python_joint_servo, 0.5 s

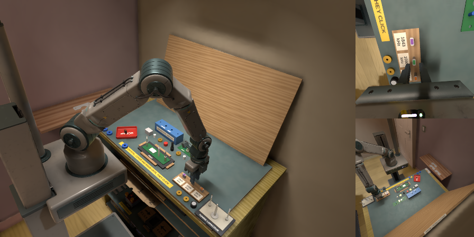R joints 55 43 20 114 -31 28 -104, 419 -287 882, 0 0 -100, 100 4 0, 22. Torso joints 596. Base. Camera -179 -739 1700, 59 58 -56, 73 -68 7
arm.servo_j([0.956, 0.753, 0.351, 1.991, -0.534, 0.487, -1.819])
arm.gripper.move(0.022)
torso.move(0.596)
base.move(0.000, 0.000, 0.000)

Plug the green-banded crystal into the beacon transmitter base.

arm.servo_j([0.938, 0.745, 0.339, 2.007, -0.524, 0.474, -1.780])
